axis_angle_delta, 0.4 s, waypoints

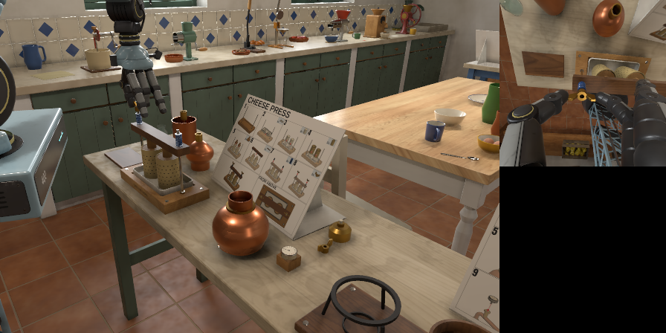R 339 531 248, 0 -1 -100, 43 -90 1, 48, tips 0 -38 176, 30 101 175, 0 34 178, -30 99 175. Camera 336 -713 580, 26 87 -42, 96 -28 0

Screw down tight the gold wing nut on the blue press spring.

position: -0.6 0.0 0.4; gripper: 5.8; thumb: 0.0 -0.3 0.0; index: 0.0 2.2 -1.6; middle: 0.0 0.6 0.0; ring: 0.0 2.3 -1.6
